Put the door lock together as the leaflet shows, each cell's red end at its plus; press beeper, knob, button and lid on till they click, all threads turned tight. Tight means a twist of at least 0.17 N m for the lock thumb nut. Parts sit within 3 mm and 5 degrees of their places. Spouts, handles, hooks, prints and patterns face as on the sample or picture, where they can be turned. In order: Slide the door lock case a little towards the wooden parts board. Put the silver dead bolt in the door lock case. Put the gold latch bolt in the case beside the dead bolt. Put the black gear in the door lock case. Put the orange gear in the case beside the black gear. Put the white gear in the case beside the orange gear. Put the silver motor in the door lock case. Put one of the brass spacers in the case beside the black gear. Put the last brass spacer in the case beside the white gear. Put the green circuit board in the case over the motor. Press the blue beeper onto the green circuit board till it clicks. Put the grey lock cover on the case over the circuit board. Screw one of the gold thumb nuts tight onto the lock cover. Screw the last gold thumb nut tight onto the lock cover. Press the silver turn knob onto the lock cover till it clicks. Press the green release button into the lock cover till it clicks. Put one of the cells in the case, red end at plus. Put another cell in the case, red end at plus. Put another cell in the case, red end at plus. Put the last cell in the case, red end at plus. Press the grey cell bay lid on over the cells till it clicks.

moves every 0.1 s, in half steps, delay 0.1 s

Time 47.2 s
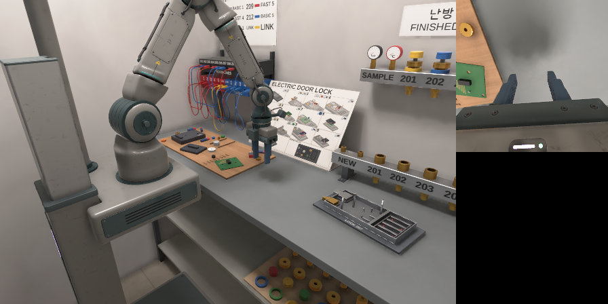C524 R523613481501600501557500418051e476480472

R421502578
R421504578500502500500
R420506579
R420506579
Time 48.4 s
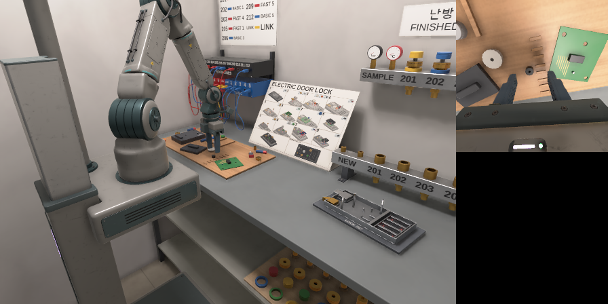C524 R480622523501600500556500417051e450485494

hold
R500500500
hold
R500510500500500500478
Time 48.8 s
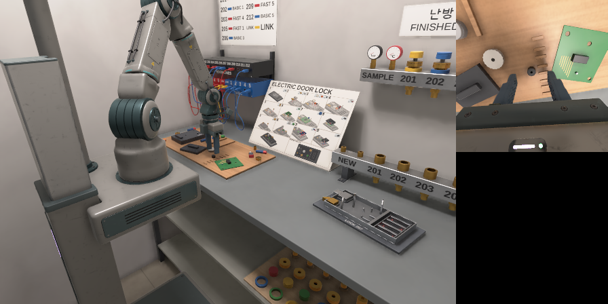C524 R480622524500600501556500417051e450485495

R502526501
R502534501
R501530503
R499518502
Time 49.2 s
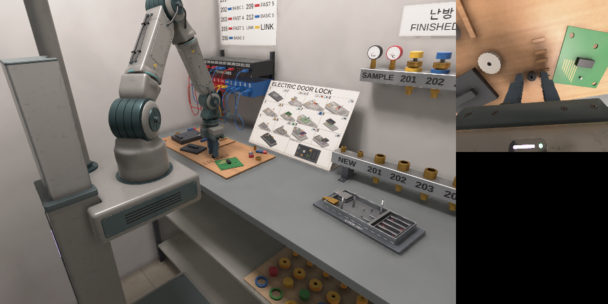C524 R480628524500600500556500417029e453489499

R500506500
hold
hold
R500502500502500501481
hold
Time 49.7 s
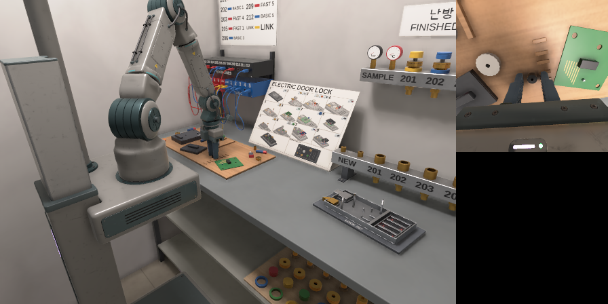C524 R480629524500600501556500417029e454490499

hold
hold
hold
hold
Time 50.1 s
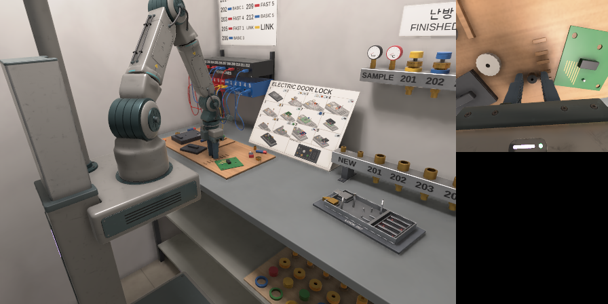C524 R480629524500600501556501417029e454489499

hold
hold
R503492497
R509476492500502500500
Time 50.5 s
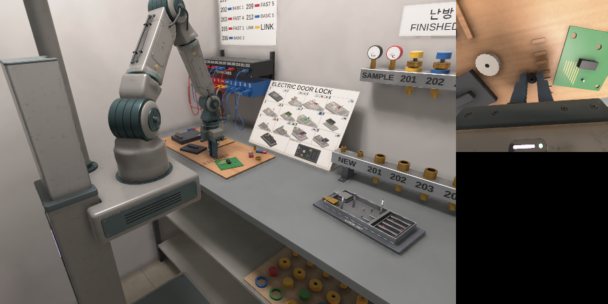C524 R480629524500600501556501417015e454489499

R526460477
R551456453500504500500
R571460436499506502500
R579468431499508502500
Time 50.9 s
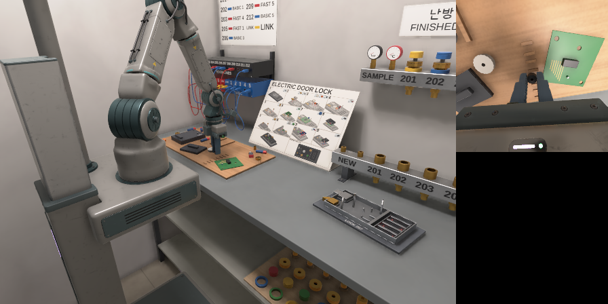C524 R486622519500600501555501416015e455485492

R581474429498506499500
R582478427498506499500
R582482427500506500500
R582484427500508500500e539498470
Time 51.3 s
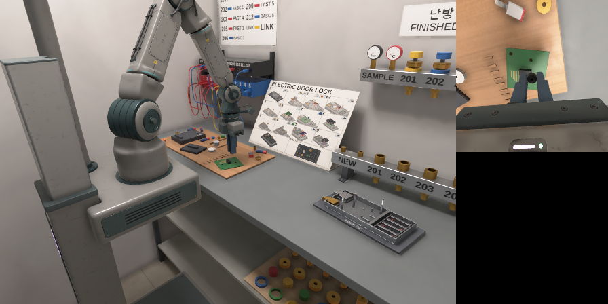C524 R505615502500600501550501413015e467480480

R582486427498508499500
R581488429498506499500
R582490427500506500500
R584490428501508498500
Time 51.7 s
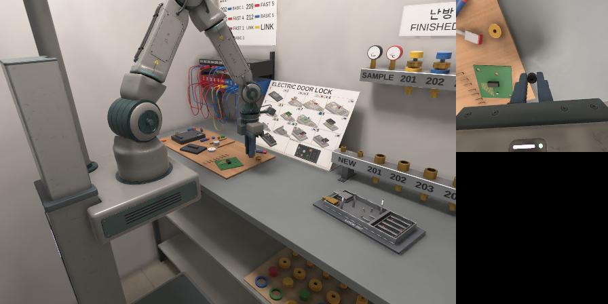C524 R522613486500600500546500411015e475481474

R582490427501508498500
R582492427498506499500
R582494427500506500500
R584496428500506500500
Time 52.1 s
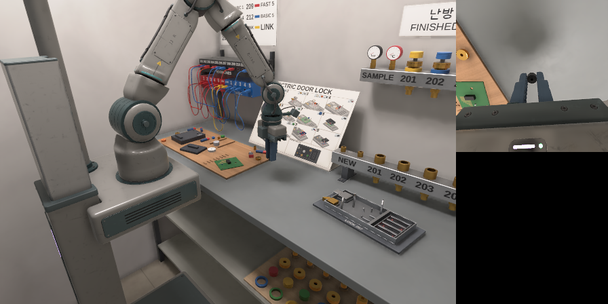C524 R539611471500600500541500409015e485484468

R584496428501506498500
R584496428499508497500
R582498427498508499500e551532478
R582498427500506500500e553538477
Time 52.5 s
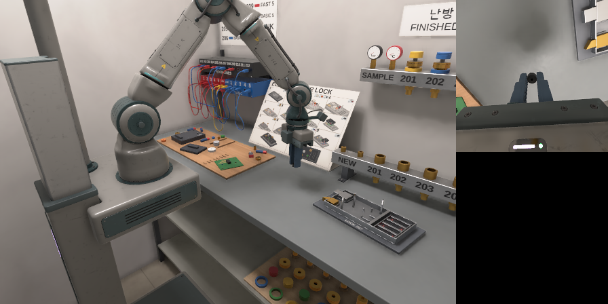C524 R557610455501600500536500407015e496490462

R584500428500506500500
R584502426501508498500
R584504426501508498500
R584506428501506498500
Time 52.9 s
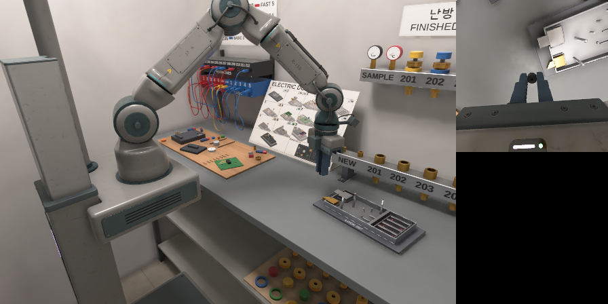C524 R575610440501600501532500405015e508499455

R584510428498506499500
R582514427498506499500
R576524432501506498500
R567540442501506498500
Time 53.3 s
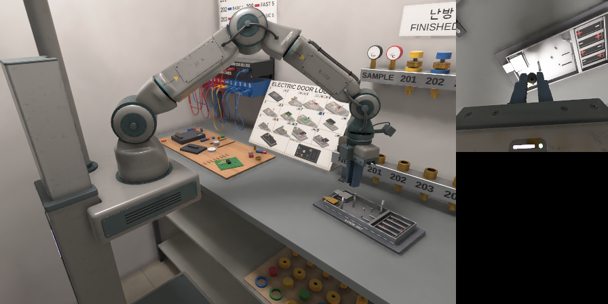C524 R590612426500600500528500404015e516509448

R546548460
R520546483
R503530497
R499514502
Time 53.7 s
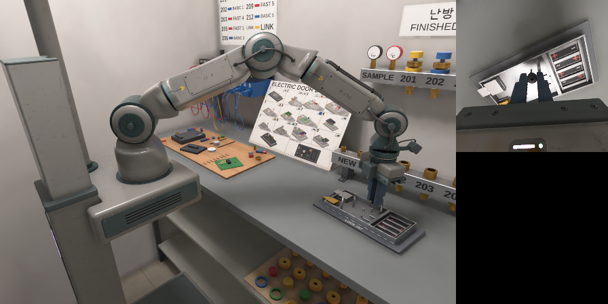C524 R600621417501600500525500403015e524523440

hold
hold
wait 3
R497502501
R497504501
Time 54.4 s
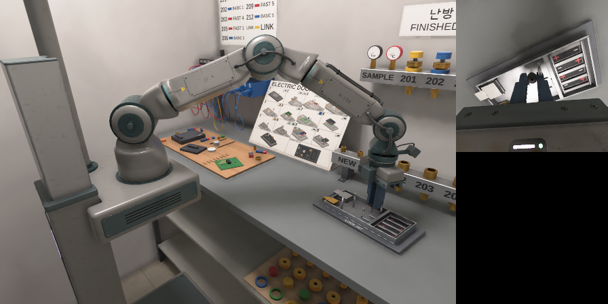C524 R600623417501600500525500403015e524523440

R497508501
R498510499
R500512500
R500512500
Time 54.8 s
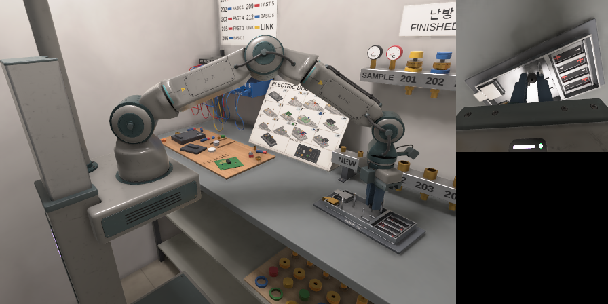C524 R599624418501600500525500403015e524524441

R500512500
R500512500
R500510500
R500508500
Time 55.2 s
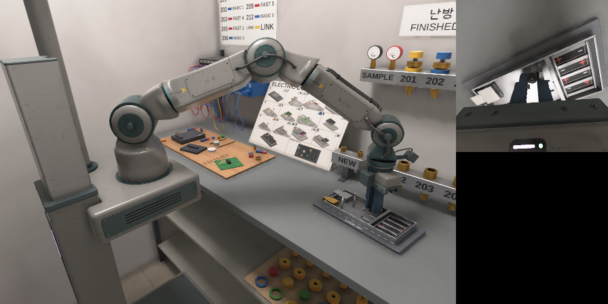C524 R599627418501600500525500403015e525526440

hold
hold
R500500500500500500520
hold
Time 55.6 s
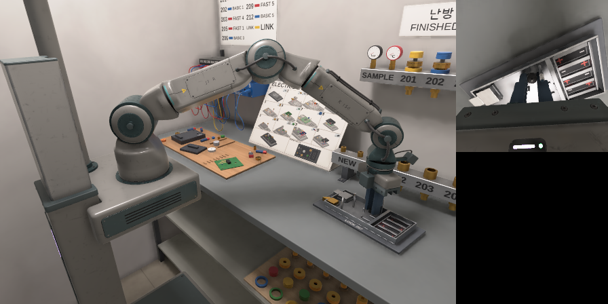C524 R599628418501600500525500403018e525526440

hold
hold
R500494500
R500474500
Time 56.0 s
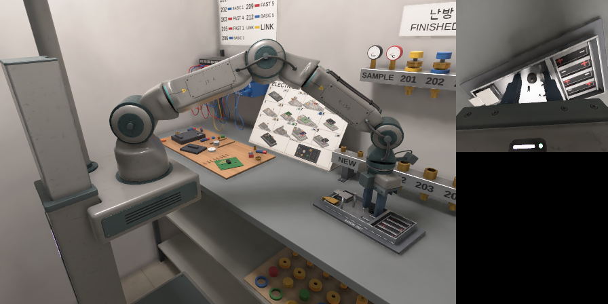C524 R599628418501600500525500403035e525526440

R494452505
R477434518e476446524
R457432537
R436448557500502500500
